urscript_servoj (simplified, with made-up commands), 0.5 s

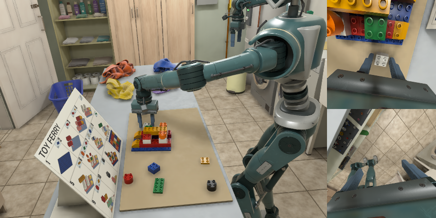R joints -12 118 19 122 -64 80 -142, 346 -333 249, 0 0 -100, 0 -100 0, 110. L joints 85 55 -106 77 -88 70 -46, 512 381 26, 1 -1 -100, 93 37 0, 45. Torso joints 431. Base. Camera -108 1189 644, 48 -74 -47, -85 -52 -5
right: servoj([-0.2127, 2.0528, 0.3385, 2.1338, -1.1194, 1.4025, -2.4832])
right: rq_move(0)
left: servoj([1.4870, 0.9617, -1.8432, 1.3518, -1.5381, 1.2173, -0.8024])
left: rq_move(151)
set_torso([0.431])
set_base([0.000, 0.000, 0.0000])

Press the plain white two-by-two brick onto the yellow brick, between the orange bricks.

left: rq_move(207)
